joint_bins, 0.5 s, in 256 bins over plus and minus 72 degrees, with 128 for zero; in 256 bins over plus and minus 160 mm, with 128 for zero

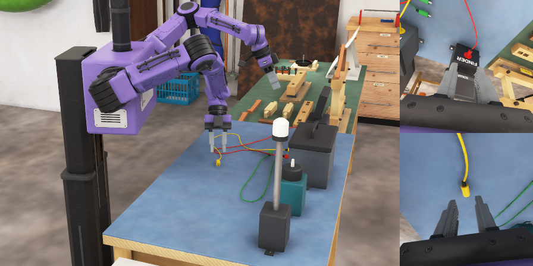R joints 117 -11 55 96 88 92 -35, 376 11 906, 5 -43 -90, 99 11 0, 32. L joints 137 51 47 105 -62 -73 67, 578 260 1083, 43 0 -90, 0 100 0, 32. Torso joints 765. Base. Camera 496 -1659 1610, -10 93 -36, 99 11 0

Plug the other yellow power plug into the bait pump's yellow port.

122 126 124 125 125 124 131 87 128 128 128 128 128 128 128 87 128 128 128 128
